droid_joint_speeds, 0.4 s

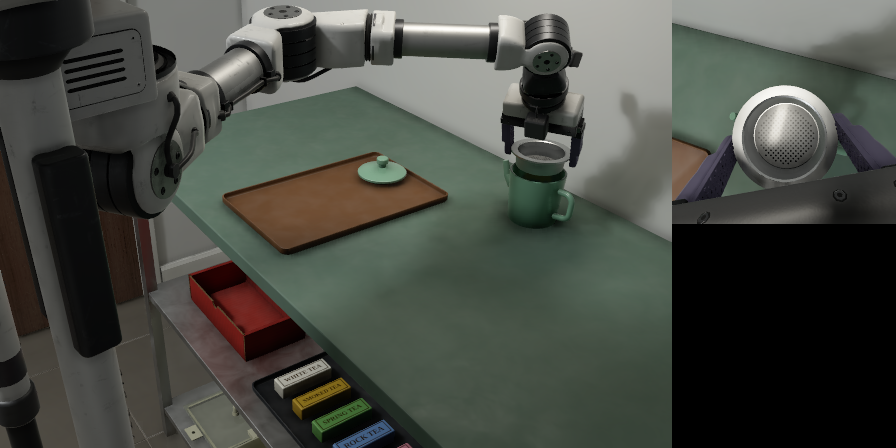R joints -29 95 91 78 110 81 -72, 927 -62 123, 41 16 -90, 37 -93 0, 94. Torso joints 632. Base. Camera -69 -677 628, 58 65 -50, 75 -66 1

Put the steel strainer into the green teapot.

[0.00, -0.08, 0.07, 0.01, 0.07, -0.08, -0.04, 0.20, 0.000, 0.000, 0.000, 0.000]
